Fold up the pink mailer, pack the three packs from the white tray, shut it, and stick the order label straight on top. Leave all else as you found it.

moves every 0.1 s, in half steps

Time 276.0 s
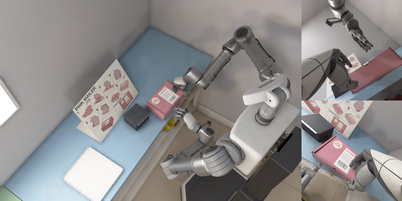C558 R552900516520598490423522560052t513517635i525586635m506585636r489585632e635813546 L544916485435556551544583465032t513481634i516413635m507453580r489457571e532887388

R559470583510500520500i500506500r500507500e609474517 L438450445481498474500t499508500i501495500
R558470582510500520500e609478510 L437448443481498474500t499505500i500496500e428466437
R559468579510502520500e609482503 L436448442481500474500e432460437
R555470574510502520500t500499499e600482497 L436450442479500475500e436456439
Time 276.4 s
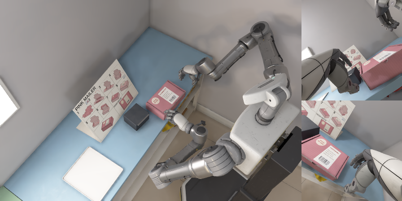C558 R563894534505600497421506561064t512511635i525591635m506591635r489592632e658808549 L531907473448574541559567454043t512490634i516408635m507453580r489457571e517881373

R538480547508500512500 L436452442479498475500e442454440
R516494518 L442454447482498476500e448454446
L461470466487498484500
hold
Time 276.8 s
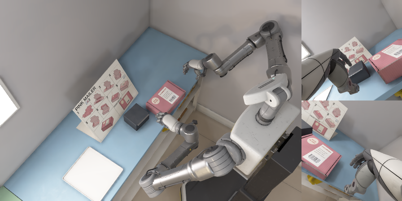C558 R567891540500600500421500561065t512510634i525591635m506591635r489592632e667806548 L520899463461587531569550447043t512490634i516408635m507453580r489457571e506872362

hold
L503498498501500502500
hold
hold
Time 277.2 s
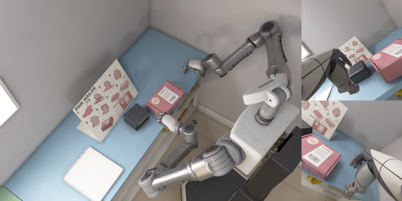C558 R567891540500600500421500561065t512510634i525591635m506591635r489592632e667806548 L520899463461587531569550447043t512490634i516408635m507453580r489457571e506872362

hold
hold
hold
hold
